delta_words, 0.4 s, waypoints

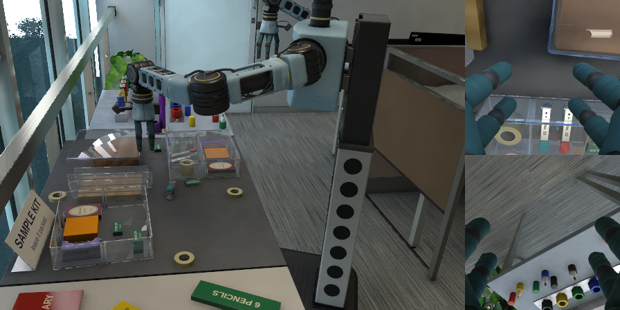R 160 390 1831, 0 100 0, -41 0 -91, 90, tips 19 -53 131, 19 53 131, -19 53 131, -19 -53 131. L -251 560 1271, 0 100 -1, -23 1 97, 51, tips 19 34 131, 19 -34 131, -19 -33 131, -19 33 131. Base. Camera 1451, 2 42 91, 100 -4 0

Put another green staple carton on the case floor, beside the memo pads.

R away 1 tipaway 0t500500500m500500500r500499500 L left 2 down 9 away 130 tipaway 0 close 1t500500500i500500500m500500500r500500500 B500500500
